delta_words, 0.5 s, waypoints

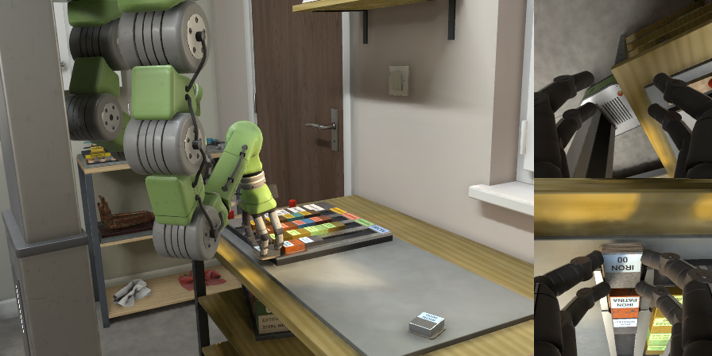R -22 443 1216, 15 99 8, -43 -1 90, 34, tips 19 -25 146, 18 25 146, -18 21 145, -18 -22 145. L -237 366 1599, 0 100 0, 100 0 -5, 58, tips 18 38 147, 18 -37 147, -18 -37 147, -18 36 147. Base. Camera 498, -1 23 97, 100 4 0

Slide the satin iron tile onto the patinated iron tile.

R right 42 down 2 away 20 tipaway 2 tipright 3 close 15t500516495i500476491m500480492r500519493 L right 0 tipaway 0 open 1t500500500i500500500m500500500r500500500 B500500500
